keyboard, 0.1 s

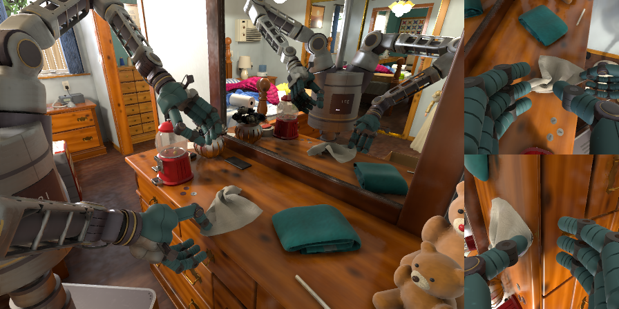R -110 572 609, 61 60 51, -46 80 -39, 53, tips 0 -41 231, 37 41 234, 0 41 234, -37 41 234. L -99 321 852, 62 67 -41, -55 0 -83, 38, tips 0 35 232, 37 -32 234, 0 -32 234, -37 -32 234. Camera 562, 0 42 91, 100 1 0

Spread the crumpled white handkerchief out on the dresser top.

R> d3 r6 s2 i1 l1 x2 thumb 0 -2 0 L> s1
